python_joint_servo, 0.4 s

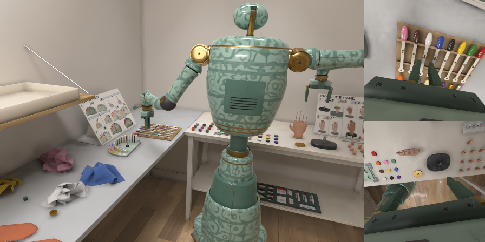R joints 13 95 -23 121 115 -91 57, 319 -439 292, 0 0 -100, 0 -100 0, 110. L joints -11 28 43 80 64 -107 78, 199 614 46, 1 1 -100, 100 -6 1, 20. Torso joints 446. Base. Camera -1342 18 654, 92 21 -32, 23 -97 2
right.servo_j([0.224, 1.663, -0.396, 2.115, 2.007, -1.592, 0.996])
right.gripper.move(0.110)
left.servo_j([-0.195, 0.496, 0.747, 1.391, 1.120, -1.866, 1.368])
left.gripper.move(0.020)
torso.move(0.446)
base.move(0.000, 0.000, 0.000)

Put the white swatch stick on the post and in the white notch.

right.servo_j([0.225, 1.664, -0.397, 2.115, 2.007, -1.591, 0.995])
left.servo_j([-0.187, 0.490, 0.724, 1.327, 1.074, -1.779, 1.305])
